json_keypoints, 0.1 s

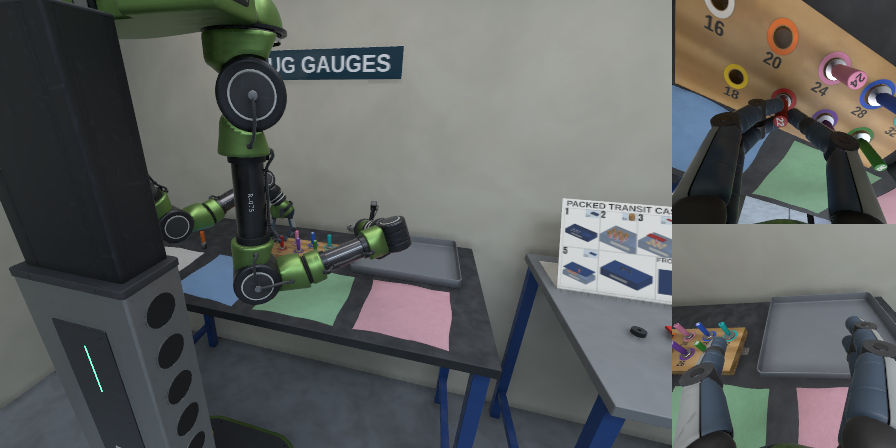R 457 -400 180, 93 7 -37, 8 -100 0, 126, tips 0 -75 146, 12 74 147, -12 74 147. L 539 -36 65, -4 4 -100, 37 -93 -5, 3, tips 0 11 145, 12 -9 146, -12 -10 146. Base. Camera -465 -545 577, 89 26 -38, 28 -96 1
{"right": {"points": [345.3, -408.8, 223.9, 450.8, -327.2, 179.9, 462.3, -472.8, 179.9], "thumb": [0.0, -74.9, 145.6], "index": [11.5, 73.7, 146.7], "middle": [-11.5, 73.7, 146.7]}, "left": {"points": [543.9, -40.9, 185.0, 543.8, -46.6, 64.6, 535.1, -25.1, 65.8], "thumb": [0.0, 11.0, 144.7], "index": [11.5, -8.9, 145.7], "middle": [-11.5, -9.7, 146.4]}, "base": [0.0, 0.0, 0.000]}

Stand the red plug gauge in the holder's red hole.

{"right": {"points": [345.4, -408.7, 223.8, 450.9, -327.2, 179.7, 462.4, -472.8, 180.0], "index": [11.5, 73.6, 146.8]}, "left": {"points": [543.9, -40.8, 184.4, 544.0, -47.2, 63.9, 534.8, -24.3, 65.2], "thumb": [0.0, 12.6, 144.7], "index": [11.5, -10.4, 145.7], "middle": [-11.5, -11.2, 146.4]}, "base": [-0.1, 0.1, 0.000]}
